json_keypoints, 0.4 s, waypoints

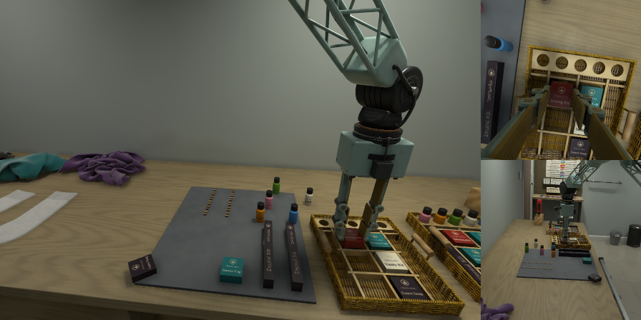R 517 -808 59, 0 0 -100, 6 -100 0, 45. Base. Camera 7 -571 442, 92 9 -39, 10 -99 2
{"arm": {"points": [517.7, -807.9, 178.6, 515.2, -775.3, 58.7, 519.4, -840.1, 58.5]}, "base": [0.0, 0.0, 0.000]}

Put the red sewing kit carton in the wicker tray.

{"arm": {"points": [517.7, -808.9, 169.5, 515.9, -779.1, 49.6, 519.4, -838.3, 49.5]}, "base": [0.0, 0.1, 0.000]}
